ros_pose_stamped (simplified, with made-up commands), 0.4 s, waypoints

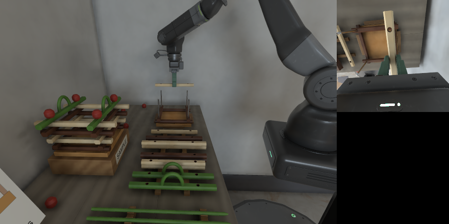R 598 -232 174, 0 0 -100, 29 -96 0, 17. Base. Camera 331 597 397, 31 -86 -40, -94 -34 -1
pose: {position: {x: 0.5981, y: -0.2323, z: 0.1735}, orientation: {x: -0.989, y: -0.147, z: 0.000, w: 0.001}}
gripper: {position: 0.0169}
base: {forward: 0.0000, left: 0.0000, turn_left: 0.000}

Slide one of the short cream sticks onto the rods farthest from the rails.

pose: {position: {x: 0.6007, y: -0.2388, z: 0.1603}, orientation: {x: -0.989, y: -0.147, z: -0.002, w: -0.002}}
gripper: {position: 0.0090}
base: {forward: 0.0001, left: 0.0000, turn_left: 0.000}
